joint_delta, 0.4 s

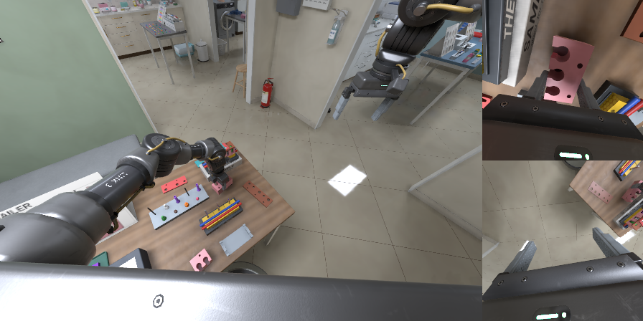R joints 126 34 -121 87 -84 30 136, 561 -337 1315, 0 0 -100, 0 100 0, 110. L joints 69 3 -119 47 -54 3 -81, 570 137 842, 0 0 -100, -66 -75 0, 54. Torso joints 930. Base. Camera 126 3 1619, 62 3 -78, 4 -100 0

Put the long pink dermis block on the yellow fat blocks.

R500500500501500500501500 L543550553627444447609489 B500500500
